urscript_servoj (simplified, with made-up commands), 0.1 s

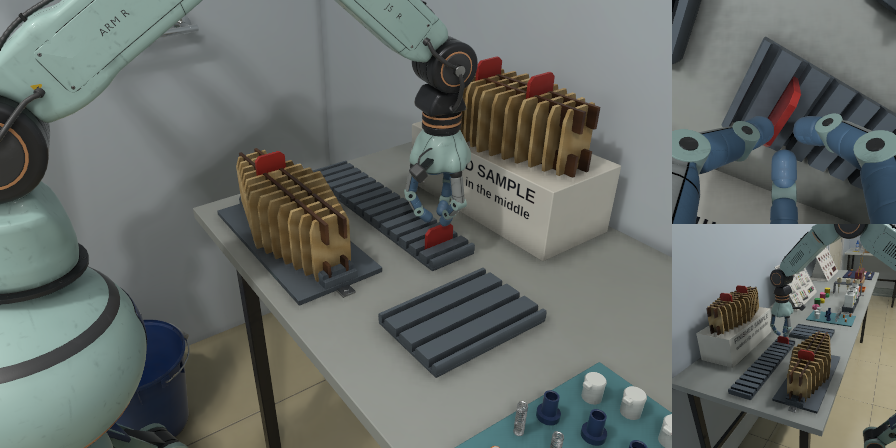R joints 23 43 82 5 46 -101, 518 -231 76, 1 0 -100, 26 97 0, 17, tips 0 -17 147, 14 8 147, -14 8 146. Torso joints 267. Base. Camera -194 -730 579, 59 62 -52, 70 -71 -5
servoj([0.4033, 0.7583, 1.4390, 0.0810, 0.8072, -1.7653])
rq_move(224)
set_thumb([0.000, -0.017, 0.147])
set_index([0.014, 0.008, 0.147])
set_middle([-0.014, 0.008, 0.146])
set_torso([0.267])
set_base([0.000, 0.000, 0.0000])

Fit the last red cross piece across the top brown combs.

servoj([0.4008, 0.7871, 1.4341, 0.0825, 0.7831, -1.7653])
rq_move(225)
